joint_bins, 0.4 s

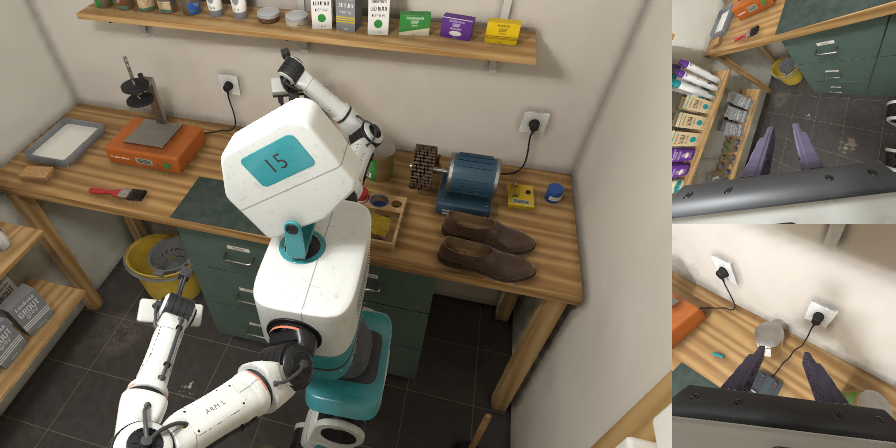R joints 121 99 -78 103 -127 115 -128, 293 -703 293, 21 -59 -78, -95 -32 -1, 70. L joints 142 55 -124 142 83 -48 16, 404 110 185, 53 -37 -76, -84 -33 -42, 33. Torso joints 377. Base. Camera -162 637 1149, 16 -67 -72, -98 -21 -3

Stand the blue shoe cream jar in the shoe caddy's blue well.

128 128 128 128 128 128 128 139 128 128 128 128 128 128 128 67 128 85 128 128
